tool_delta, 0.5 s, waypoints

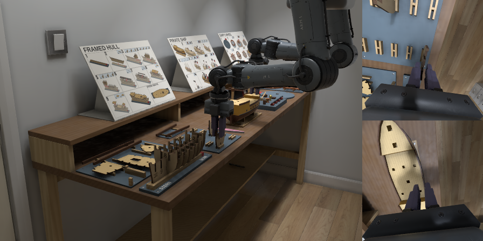R 340 334 1614, 0 100 -1, 86 0 -51, 16. L 134 408 1227, 0 100 0, 86 0 -52, 16. Base. Camera 1277, 0 28 96, 100 1 0

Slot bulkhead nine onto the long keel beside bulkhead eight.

R500500500500500501500 L500500500500500500484 B500501500
